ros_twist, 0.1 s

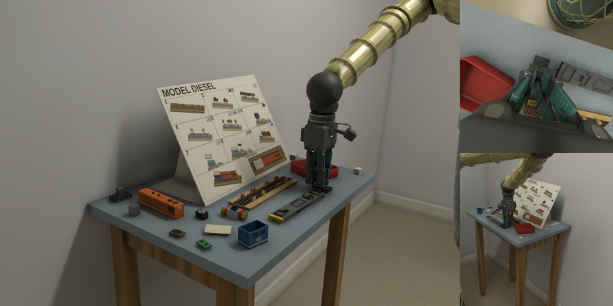R 462 -344 32, -1 0 -100, 24 97 -1, 11. Camera 268 616 395, 40 -86 -30, -90 -43 1

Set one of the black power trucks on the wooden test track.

twist: {linear: {x: 0.006, y: 0.007, z: 0.038}, angular: {x: 0.00, y: 0.00, z: 0.04}}
gripper: {position: 0.007}
